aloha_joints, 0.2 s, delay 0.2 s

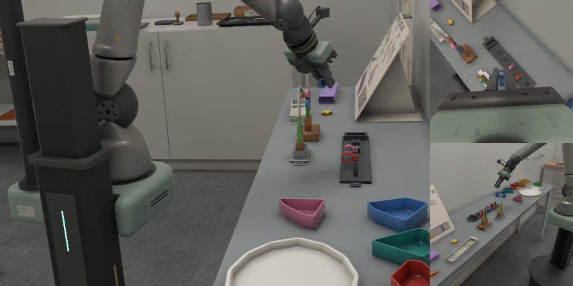R joints 67 9 7 120 -134 -28 -74, 354 -403 213, 54 -24 -81, -40 -91 0, 13. Torso joints 471. Base. Camera -1138 -810 582, 86 41 -31, 41 -91 -7
[1.177, 0.157, 0.121, 2.099, -2.343, -0.490, -1.289, 0.12, 0.471, 0.000, 0.000, 0.000]

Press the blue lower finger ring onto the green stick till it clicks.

[1.240, 0.184, 0.150, 2.059, -2.281, -0.692, -1.600, 0.00, 0.471, 0.000, 0.000, 0.000]
